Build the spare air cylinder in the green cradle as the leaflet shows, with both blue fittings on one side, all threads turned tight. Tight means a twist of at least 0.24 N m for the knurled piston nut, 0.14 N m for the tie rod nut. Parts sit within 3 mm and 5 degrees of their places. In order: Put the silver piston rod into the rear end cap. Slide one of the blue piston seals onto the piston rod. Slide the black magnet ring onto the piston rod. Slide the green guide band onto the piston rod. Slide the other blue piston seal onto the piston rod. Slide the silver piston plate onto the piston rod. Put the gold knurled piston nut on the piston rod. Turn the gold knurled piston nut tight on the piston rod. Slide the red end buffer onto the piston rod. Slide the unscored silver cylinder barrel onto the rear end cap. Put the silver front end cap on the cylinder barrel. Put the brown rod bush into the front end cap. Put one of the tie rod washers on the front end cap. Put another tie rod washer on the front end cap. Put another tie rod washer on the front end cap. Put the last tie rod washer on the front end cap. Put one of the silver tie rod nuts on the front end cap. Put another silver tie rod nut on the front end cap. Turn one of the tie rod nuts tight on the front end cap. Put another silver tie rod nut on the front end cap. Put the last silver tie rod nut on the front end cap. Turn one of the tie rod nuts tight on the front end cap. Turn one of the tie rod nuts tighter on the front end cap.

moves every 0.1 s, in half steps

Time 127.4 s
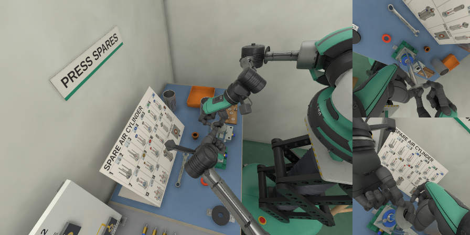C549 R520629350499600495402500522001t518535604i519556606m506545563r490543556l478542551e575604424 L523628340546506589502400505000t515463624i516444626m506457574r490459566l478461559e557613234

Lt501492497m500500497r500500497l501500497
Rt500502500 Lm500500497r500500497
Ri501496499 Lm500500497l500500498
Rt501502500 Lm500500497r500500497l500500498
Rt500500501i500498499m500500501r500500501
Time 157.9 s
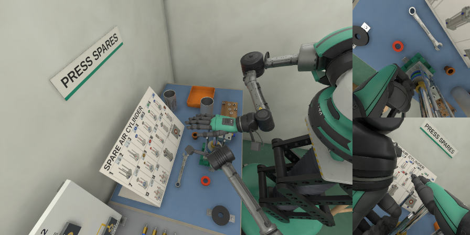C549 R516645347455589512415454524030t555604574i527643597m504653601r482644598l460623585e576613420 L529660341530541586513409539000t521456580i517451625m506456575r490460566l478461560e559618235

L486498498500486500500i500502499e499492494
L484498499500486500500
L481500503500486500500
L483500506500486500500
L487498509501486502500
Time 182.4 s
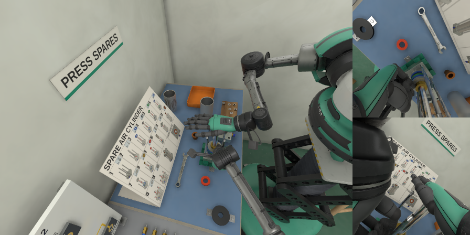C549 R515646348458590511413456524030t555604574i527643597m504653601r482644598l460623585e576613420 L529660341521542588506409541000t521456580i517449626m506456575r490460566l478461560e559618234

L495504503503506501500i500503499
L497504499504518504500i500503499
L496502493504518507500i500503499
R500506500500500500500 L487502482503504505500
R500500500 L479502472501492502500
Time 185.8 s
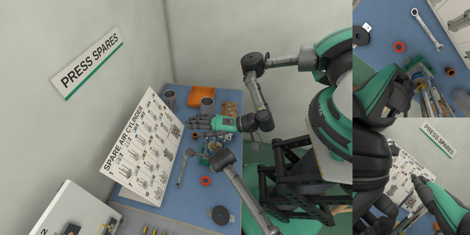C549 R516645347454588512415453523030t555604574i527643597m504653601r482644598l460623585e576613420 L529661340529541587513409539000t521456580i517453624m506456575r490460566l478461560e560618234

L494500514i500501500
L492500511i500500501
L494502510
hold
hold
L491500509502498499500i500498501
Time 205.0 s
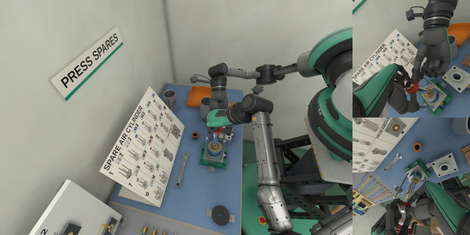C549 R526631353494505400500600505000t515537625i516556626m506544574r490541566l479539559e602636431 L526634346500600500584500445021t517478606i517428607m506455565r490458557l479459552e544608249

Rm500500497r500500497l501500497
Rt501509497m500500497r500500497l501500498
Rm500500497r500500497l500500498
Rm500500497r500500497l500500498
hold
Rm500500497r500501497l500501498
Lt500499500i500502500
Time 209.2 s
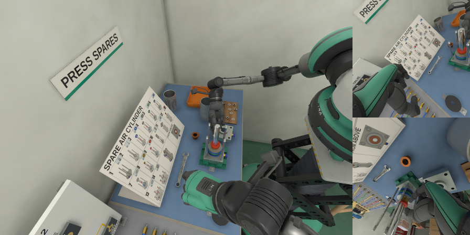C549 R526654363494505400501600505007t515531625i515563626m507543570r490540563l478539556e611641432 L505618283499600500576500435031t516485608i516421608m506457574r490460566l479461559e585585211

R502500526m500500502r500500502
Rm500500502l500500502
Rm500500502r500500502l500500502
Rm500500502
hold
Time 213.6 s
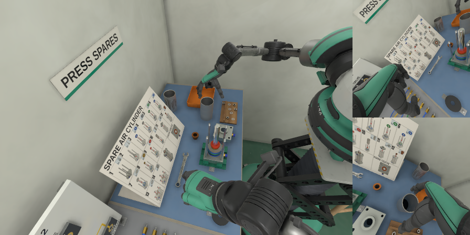C549 R527640406511598483409517537096t515492624i523602625m506603625r491540566l479539559e612615451 L505618283499600500576500435031t516485608i516421608m506457574r490460566l479461559e585585211

R487518527530476523500
R494522514518486513500
R498514505
R501506502501498502500
R500500500
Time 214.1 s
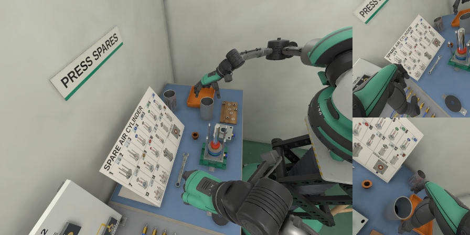C549 R525644411500600500403500526096t515492624i523602625m506603625r491540566l479539559e617615453 L505618283499600500576500435031t516485608i516421608m506457574r490460566l479461559e585585211

hold
hold
hold
R499514503e504498503
R497530504500502500500e505502502
R499536503
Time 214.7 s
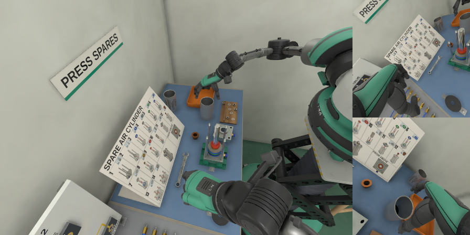C549 R524647412500600500404500527096t515492624i523602625m506603625r491540566l479539559e618615453 L505618283499600500576500435031t516485608i516421608m506457574r490460566l479461559e585586211

R500534500
R501530502
R500524500
R500514500
hold
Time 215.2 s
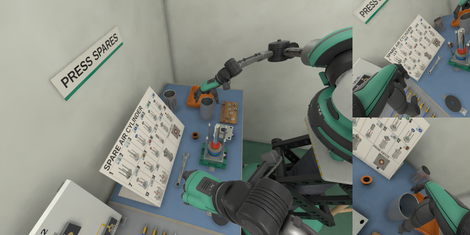C549 R524655412500600500404500527096t515492624i523602625m506603625r491540566l479539559e619617453 L505618283499600500576500435031t516485608i516421608m506457574r490460566l479461559e585585211

hold
Rt500504500i500497500m500497500
Rt500506500i500495500m500495500
Ri500495500m500495500
Rt500505500i500495500m500495500
Rt500506500i500495500m500495500
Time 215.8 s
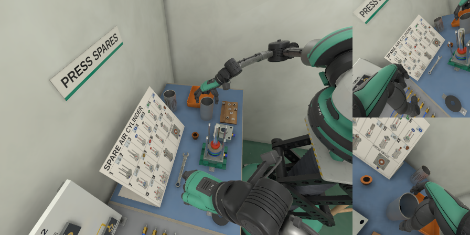C549 R524655412500600500404500527083t515498624i523595625m506597625r491540566l479539559e619617453 L505618283499600500576500435031t516485608i516421608m506457574r490460566l479461559e585585211

Rt500506500i501495500m500495500
Rt500506500i501495500m500495500
Rt500506500i500495500m500495500
Rt500505500i500495500m500495500
Rt500501500i500495500m500495500
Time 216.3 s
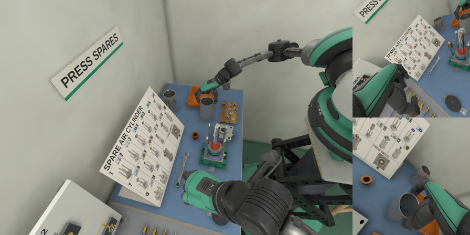C549 R524655412500600500404500527067t515506624i524587625m506589625r491540566l479539559e619617453 L505618283499600500576500435031t516485608i516421608m506457574r490460566l479461559e585585211

Rt500499500i500499500m500495500
Rm500495500
Rt500501500m501500500
Rt500511500i499496500m500497500r500500499l500500499
Rt501519499i499491500m500494499r500500497l500500498
Rt501524498i499488499m499490498l501500497
R500498500m500489498r500500497
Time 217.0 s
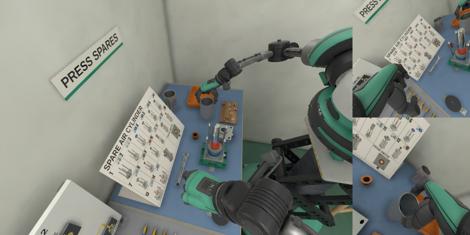C549 R524655412500600500404500527063t515508624i524586625m506585625r491540564l479539558e619617453 L505618283499600500576500435031t516485608i516421608m506457574r490460566l479461559e585585211

R500490500t502523497i499487499m500488498r500500497l501501497
R500480500
R500474500r500500497l500500498
R500474500r499500497l500500498
hold
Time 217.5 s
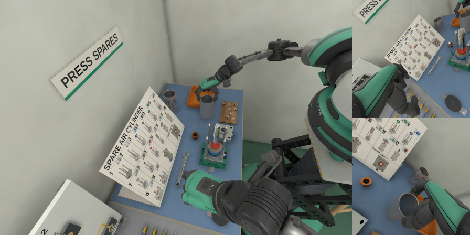C549 R524651412500600500404500527062t515508624i524585625m506584625r491540560l479540554e618616453 L505618283499600500576500435031t516485608i516421608m506457574r490460566l479461559e585585211

Rt501523498r500501498l500501498
R502498499
hold
R502494499r499501498l500501499
R499478494500496500500
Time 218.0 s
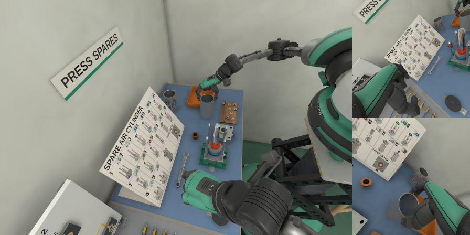C549 R524649412500600500404500527062t515508624i524585625m506584625r490541557l479541551e618615453 L505618283499600500576500435031t516485608i516421608m506457574r490460566l479461559e585585211

R500458487500492500500
R502440468500480500500r500502499
R502424450500470500500
R502416441500464500500
R501416439500462500500
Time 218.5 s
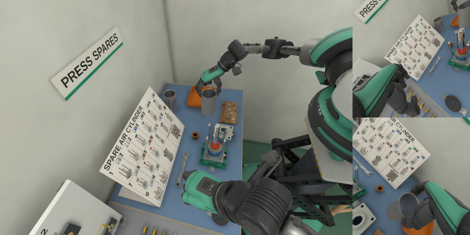C549 R524630400500600500400500502062t515508624i524585625m506584625r490543556l478541551e612612452 L505618283499600500576500435031t516485608i516421608m506457574r490460566l479461559e585585211

R502414441500462500500e453474487
R502414441500464500500
R501414439498464501500
R503416438498462501500
R502416441500462500500
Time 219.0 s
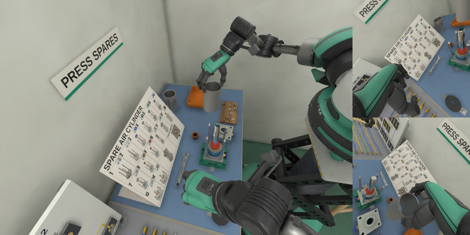C549 R525607383500600500406500467062t515508624i524585625m506584625r490543556l478541551e597605446 L505618283499600500576500435031t516485608i516421608m506457574r490460566l479461559e585585211

R501416439500462500500
R501420435498462501500
R502428428498462501500
R503448416500460500500
R504468404500460500500
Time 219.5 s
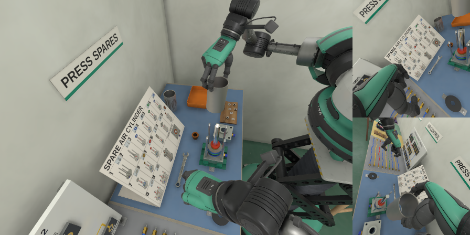C549 R525589363500600501424501435062t515508624i524585625m506584625r490543556l478541551e581596433 L505618283499600500576500435031t516485608i516421608m506457574r490460566l479461559e585585211

R504490404498462501500
R502510414498464501500
R501526448497472499500
R503534483498484501500 L501498502
R503524501498494501500
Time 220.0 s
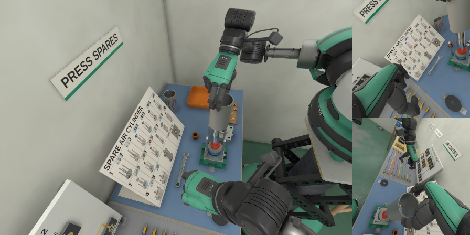C549 R525594347500600500442500418062t515508624i524585625m506584625r490543556l478541551e574598423 L505619283499600500576500435031t516485608i516421608m506457574r490460566l479461559e585585211

R502508504500498500500
hold
hold
Rt500524497
hold
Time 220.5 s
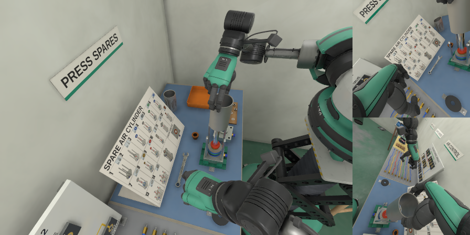C549 R525595347500600500443500418062t514508624i524585625m506584625r490543556l478541551e575599423 L505618283499600500576500435031t516485608i516421608m506457574r490460566l479461559e585585211

R499506503
R496524502
R496544500499500498500
R496558500
R498566501
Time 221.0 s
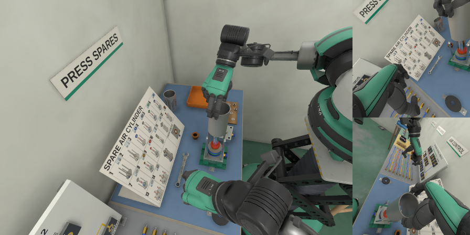C549 R524606348501600500443501418062t514508624i524585625m506584625r490543556l478541551e576604425 L505618283499600500576500435031t516485608i516421608m506457574r490460566l479461559e585585211

R500572500
R502574499e521536516
R502574499
R500566500
R500554500
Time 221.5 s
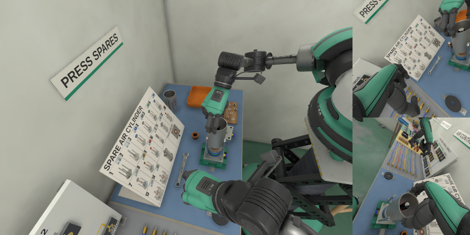C549 R524626348501600500443501418062t514508624i524585625m506584625r490543556l478541551e582614428 L505618283499600500576500435031t516485608i516421608m506457574r490460566l479461559e585586211

R501536502
R502514499498500501500t502523497
hold
hold
hold
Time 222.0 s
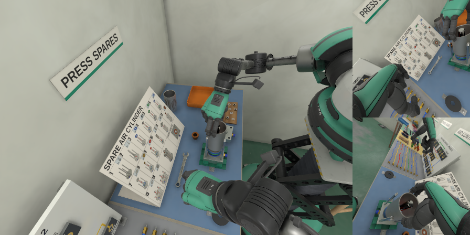C549 R524629348501600499443500418062t514508624i524585625m506584625r490543556l478541551e584617429 L505618283499600500576500435031t516485608i516421608m506457574r490460566l479461559e585586211

hold
R501504502
R501512502
R503516501
R503516501
